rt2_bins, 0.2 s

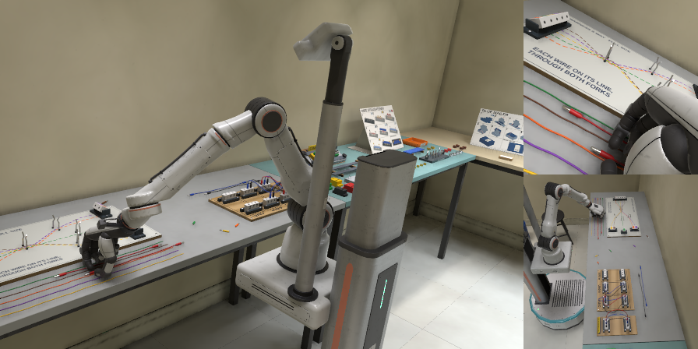R 418 537 -3, 0 18 -98, 100 0 0, 6, tips 24 46 154, 25 86 157, 9 61 105, -14 57 94, -30 56 84. Base. Camera -766 1263 785, 61 -73 -31, -74 -66 12

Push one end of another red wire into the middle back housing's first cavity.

0 128 128 128 128 128 128 243 128 128 128 128 126 128 128 128 128 128 128 128 128 128 128 128 128 128
